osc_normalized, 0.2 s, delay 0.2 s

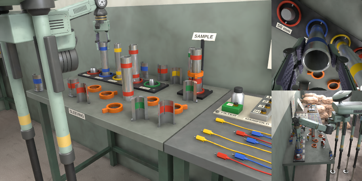R 681 254 173, 0 1 -100, 50 -87 -1, 43. Base. Camera -286 -824 412, 71 62 -34, 64 -76 -5

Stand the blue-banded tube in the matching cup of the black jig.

[-0.004, 0.003, -0.019, -0.002, 0.003, 0.000, 0.04, 0.000, 0.000, 0.000]
